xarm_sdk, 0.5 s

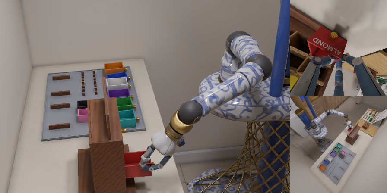R 522 494 920, 59 -2 -81, -1 100 -4, 0, tips 0 -10 146, 5 4 146, -5 4 146. Base. Camera 634 1663 1871, -9 -86 -50, -99 12 -3
arm.set_servo_cartesian([521.8, 493.9, 919.5, -177.2, 36.3, -177.6])
arm.set_gripper_position(0)
arm.move_thumb(0.0, -9.8, 146.4)
arm.move_index(4.9, 4.3, 145.7)
arm.move_middle(-5.3, 4.2, 145.8)
base.move(0.0, 0.0, 0.0)

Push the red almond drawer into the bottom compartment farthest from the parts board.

arm.set_servo_cartesian([532.2, 494.5, 919.8, -177.2, 36.3, -177.6])
arm.set_gripper_position(133)
arm.move_thumb(0.0, 12.8, 131.9)
arm.move_index(-19.3, -10.7, 124.5)
arm.move_middle(19.5, -11.5, 124.3)
base.move(-0.1, 0.1, 0.0)
